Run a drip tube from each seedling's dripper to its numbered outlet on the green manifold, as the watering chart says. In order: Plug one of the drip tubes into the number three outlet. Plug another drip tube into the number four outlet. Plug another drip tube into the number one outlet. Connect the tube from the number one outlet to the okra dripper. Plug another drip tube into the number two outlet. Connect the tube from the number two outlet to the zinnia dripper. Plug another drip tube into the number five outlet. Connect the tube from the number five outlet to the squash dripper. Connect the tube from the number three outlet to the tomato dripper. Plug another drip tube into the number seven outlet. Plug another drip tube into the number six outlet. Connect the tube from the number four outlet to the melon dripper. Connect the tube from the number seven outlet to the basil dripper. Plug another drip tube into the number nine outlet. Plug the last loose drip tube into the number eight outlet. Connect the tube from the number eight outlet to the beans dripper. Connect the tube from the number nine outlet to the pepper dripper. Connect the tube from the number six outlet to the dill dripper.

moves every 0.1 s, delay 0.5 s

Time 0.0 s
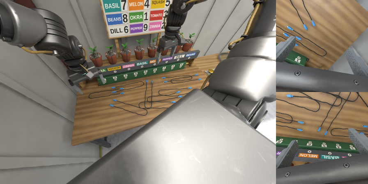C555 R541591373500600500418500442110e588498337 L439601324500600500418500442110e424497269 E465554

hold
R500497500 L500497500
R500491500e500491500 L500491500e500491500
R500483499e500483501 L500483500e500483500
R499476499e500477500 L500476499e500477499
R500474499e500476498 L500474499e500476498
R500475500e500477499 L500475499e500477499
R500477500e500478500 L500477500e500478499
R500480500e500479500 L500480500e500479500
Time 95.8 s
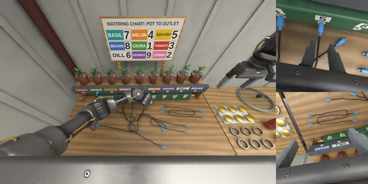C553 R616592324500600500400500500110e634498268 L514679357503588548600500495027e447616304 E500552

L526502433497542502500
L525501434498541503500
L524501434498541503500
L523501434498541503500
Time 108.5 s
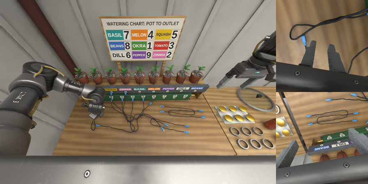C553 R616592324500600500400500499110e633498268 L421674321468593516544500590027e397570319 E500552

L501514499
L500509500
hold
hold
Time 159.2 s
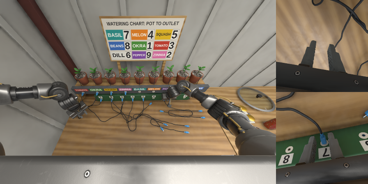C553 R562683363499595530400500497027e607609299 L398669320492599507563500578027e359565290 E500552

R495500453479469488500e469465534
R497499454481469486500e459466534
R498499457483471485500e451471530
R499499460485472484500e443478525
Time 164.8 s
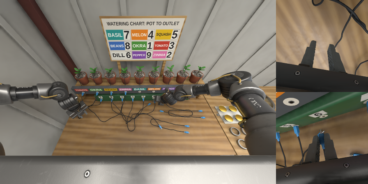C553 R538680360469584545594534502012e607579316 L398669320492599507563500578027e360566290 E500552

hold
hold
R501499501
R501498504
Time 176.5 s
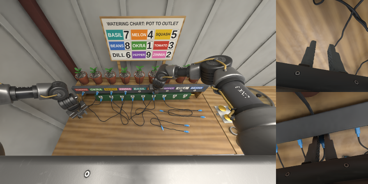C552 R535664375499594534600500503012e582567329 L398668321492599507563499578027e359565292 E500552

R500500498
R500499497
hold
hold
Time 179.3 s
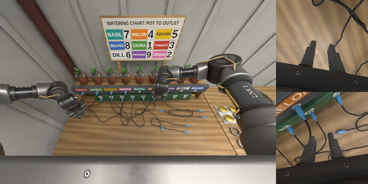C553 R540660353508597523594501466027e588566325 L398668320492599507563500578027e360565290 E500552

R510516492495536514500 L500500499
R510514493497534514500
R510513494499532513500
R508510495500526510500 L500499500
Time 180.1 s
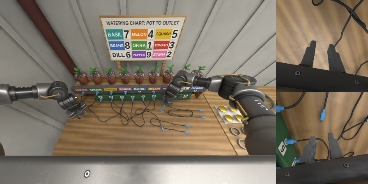C553 R550673344483598497518500402027e610582313 L398668320492599507563500578027e359565289 E500552

R500519500e495507500
R500518499500500500500
R501512500
R501507499
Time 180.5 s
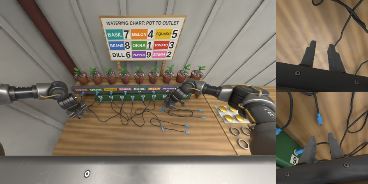C553 R553678343469595506482500402027e619588304 L397668320492599507563500578027e359565290 E500552

L501500500
R499500500 L500500500
hold
hold
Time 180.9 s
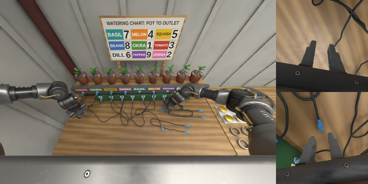C553 R553685342468595507479500402027e618592303 L398668320492599507563500578027e359565290 E500552

hold
R500505500500501500500
R500510500500502500500
R500515500500502500500
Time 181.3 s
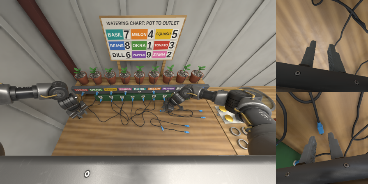C553 R553688342468595507479500402027e617593303 L398668320492599507563500578027e359565290 E500552

R500517500
R500516499500501500500
R500512500500501500473
hold
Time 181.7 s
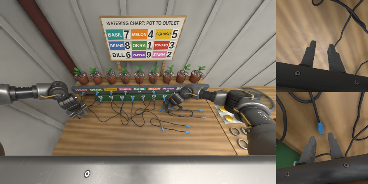C553 R553689343468595507478500402027e617593303 L398668320492599507563500578027e359565290 E500552

hold
R500500500
hold
hold
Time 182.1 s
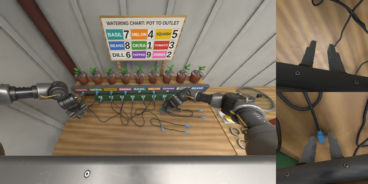C553 R553696342468595508476500403027e615598302 L398668320492599507563500578027e359565290 E500552

R500499499
R500493499
R500485500500500498500
R501471500499500497500
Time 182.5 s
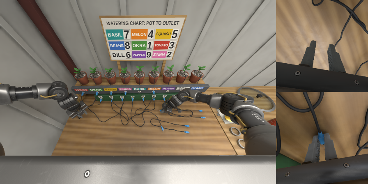C553 R553697343468595508476500403012e614598302 L398668320492599507563500578027e359565290 E500552

R501459500499500496500
R502452500498500494500e505469512
R501449500498500494500e501467515
R498449501498503493500e496468516 L500500500
R491453502497508493500e488472518
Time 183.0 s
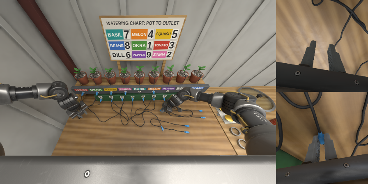C553 R553692342470595508476500403012e615597302 L397668320492599507563500578027e359565290 E500552

R479462506497516494500e475474524
R467473510497524495500e463471529
R456485513498532497500e450478530
R449494516499536498500e444487526
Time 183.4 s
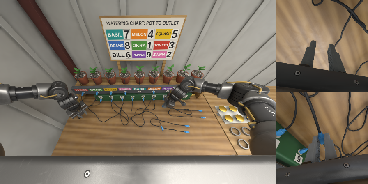C553 R554671343478597506475501403012e618585307 L397668320492599507563500578027e359565290 E500552

R447500516500539499500e439494522
R447499516501539501500e440494517
R449499515503539502500e441495512
R452499515505537502500e443499507
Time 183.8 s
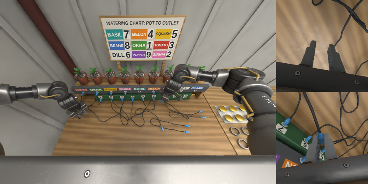C553 R543657346487599507449500414012e608573316 L397668320492599507563500578027e359565290 E500552

R460500513506531502500e453506502
R469501511506523501500e463507499
R482505512507514501500e477507498
R492510513507507501500
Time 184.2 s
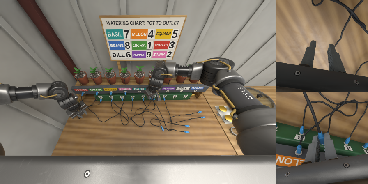C553 R521656352493599513411500455012e583569326 L398668320492599507563500578027e360565289 E500552

R499513515506502501500
R500514515505500500500
R500513513504500500500
R500510509503500500500
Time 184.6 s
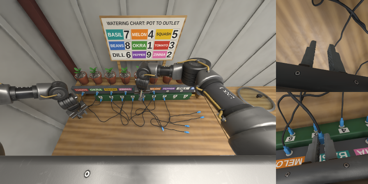C553 R505657358499597523400500494012e563570327 L398668320492599507563500578027e360565290 E500552

R500504505
hold
hold
hold
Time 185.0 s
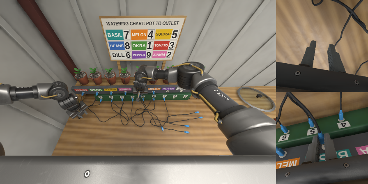C553 R504663364500595531400500498012e558574326 L397668320492599507563500578027e359565290 E500552

hold
hold
hold
R501500500502500500500
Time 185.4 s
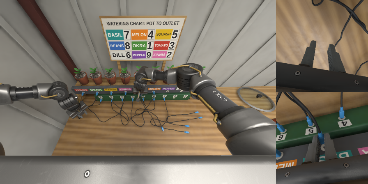C553 R504665366499595532400500498012e558576326 L398668320492599507563500578027e360565290 E500552

R501501500503500500500
R500501502504500500500
R500501505504500500500
R500501508503500500500
R501500510
R500500512
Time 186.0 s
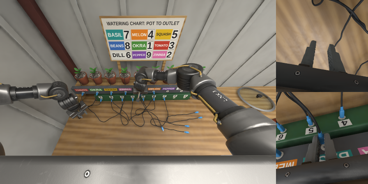C553 R504665366499594534400500498012e558576326 L398668320492599507563500578027e360565290 E500552

R499499513
R500500517
R500501520
R500501521
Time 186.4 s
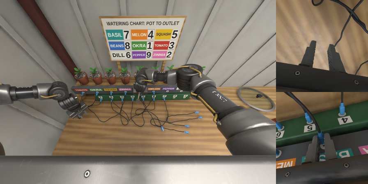C553 R504665369500592538400500498012e558577326 L398668320492599507563500578027e360565290 E500552

R500501521
hold
hold
L499502504
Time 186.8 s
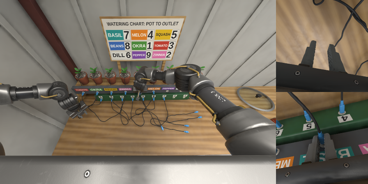C553 R503665372500593536400501497012e556577327 L397668321492599507563500578027e359566292 E500552

R500501519
hold
R500501518 L500503505
R500501514 L500503505
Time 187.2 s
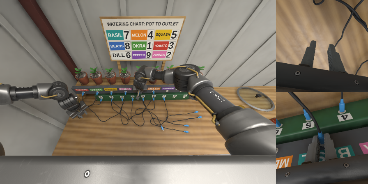C552 R503665374500594535400501498012e555577328 L397668321492599507563499578027e359566292 E500552

R501500508
R500500502504500501500
R501499498 L501501503
R501499497
hold
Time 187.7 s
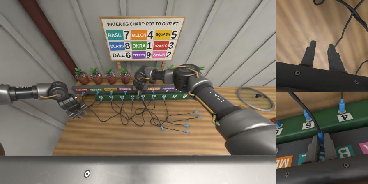C552 R503665373500594535400501498012e555577328 L397668321492599507563499578027e359566292 E500552

L500499498
hold
R500499499500500500500
hold
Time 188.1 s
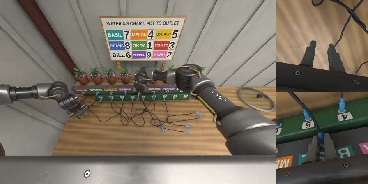C553 R504665371499592538400500498012e558577325 L398669320492599506563500578027e360565289 E500552

hold
hold
R500500500
hold
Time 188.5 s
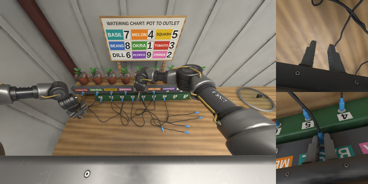C553 R504665371499592539400500497012e558577325 L398669320492599506563500578027e360565289 E500552

hold
hold
R500500500500500500515
hold
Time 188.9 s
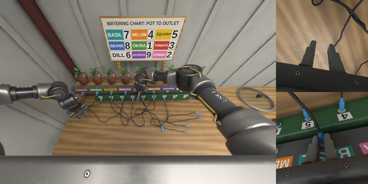C553 R504665371499592539400500497012e558577325 L398669320492599507563500578027e360565290 E500552

hold
R500500499
hold
R501497495
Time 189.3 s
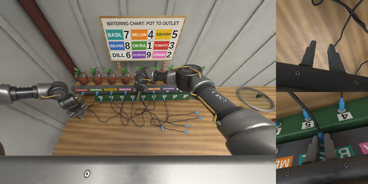C553 R504665371499592539400500497012e558577325 L398668320492599507563500578027e360565290 E500552

R501492487
R502488478499500500500
R503485471
R508486468498497500500
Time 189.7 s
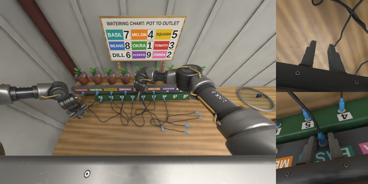C553 R504665371499592539400500497027e558577326 L398668320492599507563500578027e360565290 E500552

R516490467495493499500e524492502
R527497470492489499500e534494500
R537505474490484498500e543498497
R548512473487480497500e549499494
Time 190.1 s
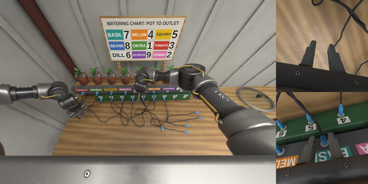C553 R504662364499592539400500497027e560576326 L398668320492599507563500578027e360565290 E500552

R556515470485476496500
R561514468484474494500
R563515467484473492500
R565515467485473490500e531490491
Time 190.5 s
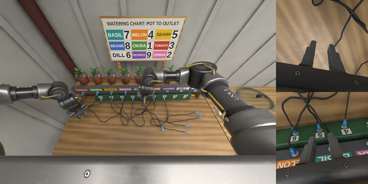C553 R513658351495595531401500485027e571574327 L398669320492599507563500578027e360566290 E500552

R566515467486473489500e523484494
R566513469487473487500
R566513469488473486500
R567513471490474485500
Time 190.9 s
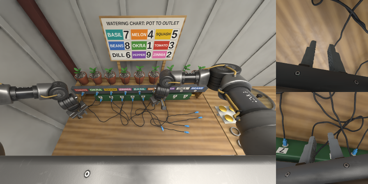C553 R533663340495599512410500456027e592573323 L398668320492599507563500578027e359565290 E500552

R566513472492475485500
R560511475494476486500e508504495
R551510479496479487500
R539510485497484489500
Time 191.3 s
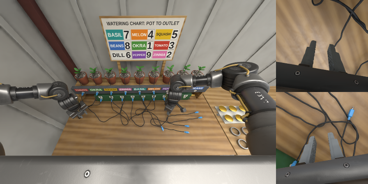C553 R564670325513599490439500420027e604570319 L398668320492599507563500578027e360565290 E500552

R529514488498489492500
R517517494499493495500
R508521497
R502519500501499499500
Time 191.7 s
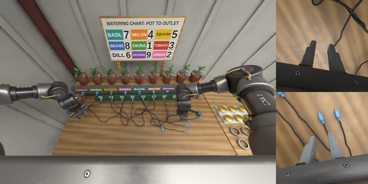C553 R591676313537592489472500404027e609572316 L398668320492599507563500578027e359566290 E500552

R501515499
R500508499
R500503500
hold
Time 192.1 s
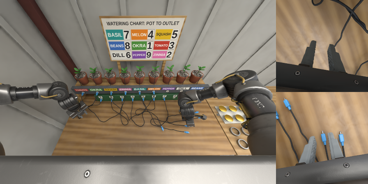C553 R602681309547588493486499401027e610577314 L398668320492599507563500578027e360565290 E500552

hold
R500501500
R500504500
R499509500
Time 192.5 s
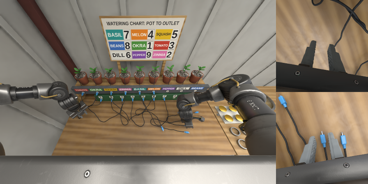C553 R602688309548587494487500401027e609582314 L398668320492599507563500578027e360565290 E500552

R499514500
R500517500500501500500
R500516500
R500513500500500500473
hold
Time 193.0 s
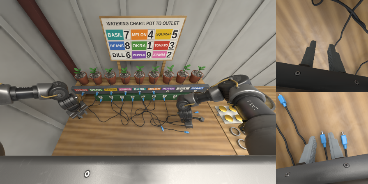C553 R602688309548587494487500401027e608582313 L398668320492599507563500578027e360565290 E500552

hold
hold
R500500500
hold
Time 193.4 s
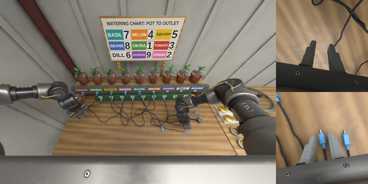C553 R602696309548587493486500401027e606587313 L398668320492599507563500578027e360565290 E500552

R500499500
R500493500500500501500
R500484500500500502500
R500472500500500502500e511476503
